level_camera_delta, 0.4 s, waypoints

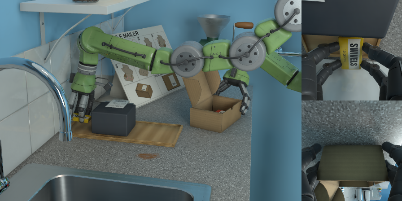R 288 499 1520, -33 83 -44, 83 3 -56, 104, tips 19 -60 147, 18 60 147, -18 63 146, -18 -62 146. L -229 479 1347, -20 98 4, -19 0 -98, 34, tips 19 23 146, 18 -27 146, -18 -26 146, -18 24 146. Base. Camera 532, 0 30 95, 100 -1 0

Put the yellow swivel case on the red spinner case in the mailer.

R501499500500501500501i500500500m500456499r500544499 L520440500509500550485t500485494i500524492m500524491r500477492 B500500500
